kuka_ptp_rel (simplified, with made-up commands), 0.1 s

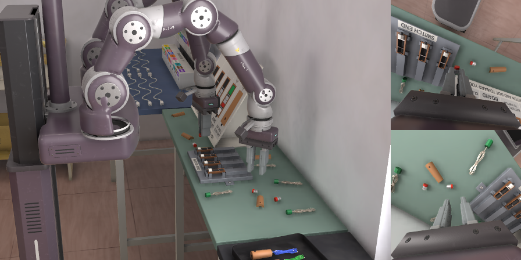R joints -4 25 43 78 1 34 -48, 465 -156 64, -1 1 -100, -78 62 1, 25. L joints -12 28 20 117 -3 16 26, 374 125 72, 0 1 -100, -20 98 1, 11. Torso joints 702. Base. Camera 34 -1517 722, 17 92 -36, 98 -18 0

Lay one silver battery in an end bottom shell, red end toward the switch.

R: PTP_REL {A1 2.57, A2 2.73, A3 -1.20, A4 -2.58, A5 0.04, A6 1.24, A7 6.56}
L: PTP_REL {A1 -1.33, A2 1.32, A3 0.26, A4 -1.09, A5 0.83, A6 -0.45, A7 -1.51}
L: GRIP(9.2)
